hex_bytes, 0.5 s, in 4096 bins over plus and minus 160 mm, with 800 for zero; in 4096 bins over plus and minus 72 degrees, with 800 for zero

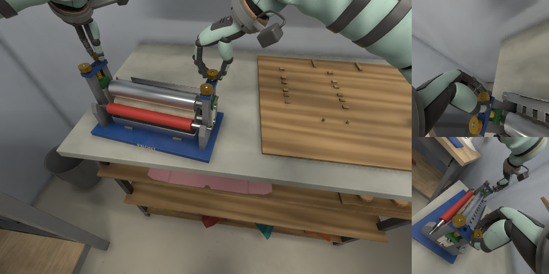R 14 225 349, 0 100 6, -94 -2 35, 17, tips 13 24 104, 18 53 105, 3 55 105. L -253 226 428, 0 100 1, 63 1 -77, 18, tips 13 -24 104, 18 -55 105, 3 -55 105. Base. Head 0 34. Camera 401, 0 78 62, 100 0 0

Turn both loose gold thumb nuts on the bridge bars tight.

80282480B8547E1E04FA88008008007F87F38048037E68097F08127F97F9807E07F777FE7D87EE7F78147FC7FE81C7ED800800800800800
